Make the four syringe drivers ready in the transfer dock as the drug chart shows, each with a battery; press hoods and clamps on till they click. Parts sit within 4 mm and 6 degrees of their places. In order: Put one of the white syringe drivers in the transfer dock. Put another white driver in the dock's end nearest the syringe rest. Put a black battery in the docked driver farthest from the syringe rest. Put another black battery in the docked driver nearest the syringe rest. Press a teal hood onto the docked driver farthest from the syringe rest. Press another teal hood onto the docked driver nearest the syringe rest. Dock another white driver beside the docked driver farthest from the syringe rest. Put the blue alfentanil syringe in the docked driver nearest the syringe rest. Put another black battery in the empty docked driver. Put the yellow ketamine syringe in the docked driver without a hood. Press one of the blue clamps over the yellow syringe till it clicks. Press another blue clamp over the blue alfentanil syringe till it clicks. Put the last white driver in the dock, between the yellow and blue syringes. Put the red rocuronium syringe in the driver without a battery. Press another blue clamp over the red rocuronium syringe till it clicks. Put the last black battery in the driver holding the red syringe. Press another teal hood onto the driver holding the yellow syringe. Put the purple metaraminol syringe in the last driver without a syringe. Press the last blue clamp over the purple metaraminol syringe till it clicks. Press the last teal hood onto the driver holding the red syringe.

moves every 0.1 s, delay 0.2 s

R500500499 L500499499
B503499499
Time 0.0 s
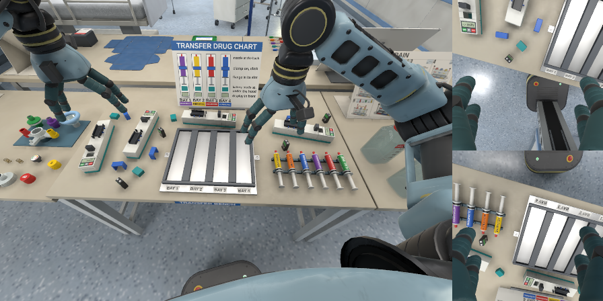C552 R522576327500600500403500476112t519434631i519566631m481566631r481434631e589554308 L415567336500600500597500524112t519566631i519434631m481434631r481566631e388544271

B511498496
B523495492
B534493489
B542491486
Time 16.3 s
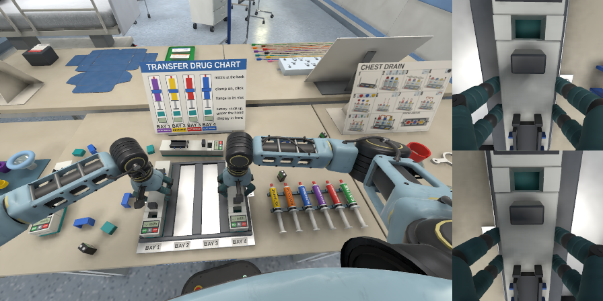C552 R502640318500600500400500494050t519467630i519533631m481533631r481467631e578581306 L436640314500600501400500493050t519533631i519467631m481467631r481533631e384578258

R501500499500500500500t500514497i500475493m500475493r500524494 L500500499t500486498i500524494m500524494r500477494
Rt500505500i500491499m500491499r500508499 Lt500495500i500508499m500508499r500492499
Rt500499500i500501500m500501500r500499500 Lt500501500i500499500m500499500r500501500
R500498499t500497500i500503500m500503500r500497500 L500498499t500503500i500497500m500497500r500503500
R500491499t500495500i500505500m500505500r500495500 L501490499t500505500i500495500m500495500r500505500
R501482500500501500500t500494500i500506500m500506500r500494500 L500481498t500506500i500494500m500494500r500506500
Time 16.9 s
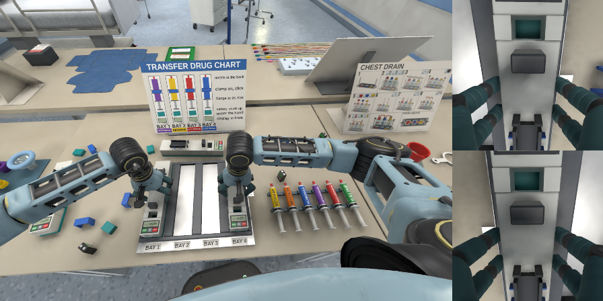C552 R502640318499600500400499494053t519466631i519535631m481535631r481465631e578581307 L436640314500600501400500493053t519534631i519465631m481465631r481534631e384578258

R506471501500506500500 L495468494501503500500i500496500m500496500
R513465503500512500500t500498500i500503500m500503500r500497500 L489460488502506500500t500502500r500503500
R520469506500518500500i500501500m500501500r500499500 L477462478503511500500
R526477508500521500500 L465470468504515500500
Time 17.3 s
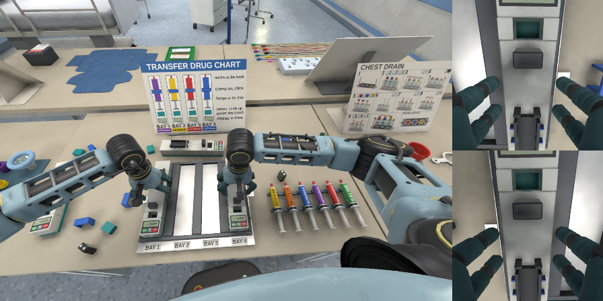C552 R503635318499600500400499496064t519460631i519540631m481540631r481460631e580579307 L436634313500600502400500494064t519540631i519460631m481460631r481540631e382575257

R529486510500523500500 L455482458504518500500
R531493510500524500500 L449491453504520500500
R533497511500525500500 L446496450504520500500
R534499511500525499500 L445498449504521500500
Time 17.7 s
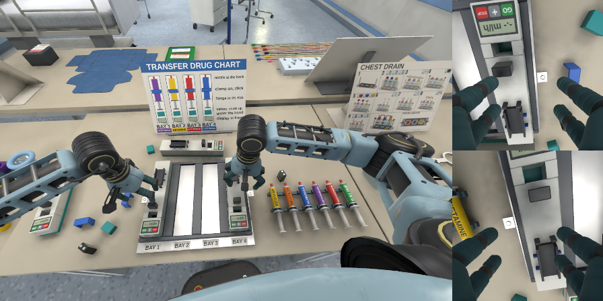C552 R511628321499600501402499518065t519460631i519540631m481540631r481460631e587576304 L425625304501600507400500509064t519540631i519460631m481460631r481540631e372568241

R534499511500525499500 L445499449504521499500
R534500511500524499500 L446501449504521499500
R534500511500524500500 L451506455504518499500
R534500512500524500500 L458513461503515499500
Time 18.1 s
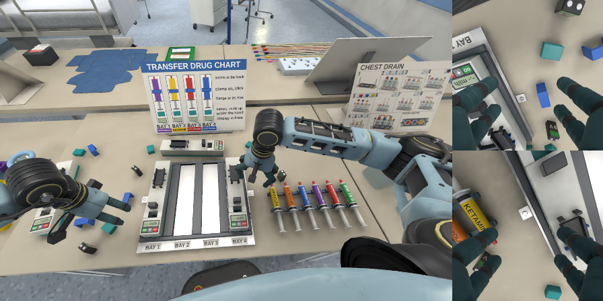C552 R521627325499600500410499543065t519460631i519540631m481540631r481460631e595573300 L409625289503599511405500531064t519540631i519460631m481460631r481540631e368555215

R534500512500525500500 L471519473502510499500
R534500512500525499500 L482521484501506500500
R534500512500525500500 L492517492501503500500
R534499512500524500500
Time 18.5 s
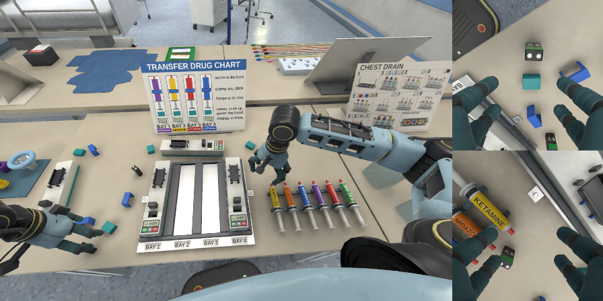C552 R532627329499600500426499567065t519460631i519540631m481540631r481460631e601570295 L396630278507599514411500546064t519540631i519460631m481460631r481540631e371546203

R534500511500524500500
R534500511500524500500
R534504511500524499500
R533508511500522499500
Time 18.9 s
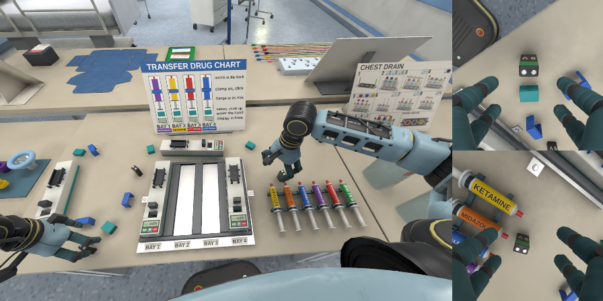C552 R541627332499600500443500582065t519460631i519540631m481540631r481460631e606567290 L395633277507599514412500547064t519540631i519460631m481460631r481540631e371546203

R526515508500517499500
R518518505500511500500
R509515502
hold
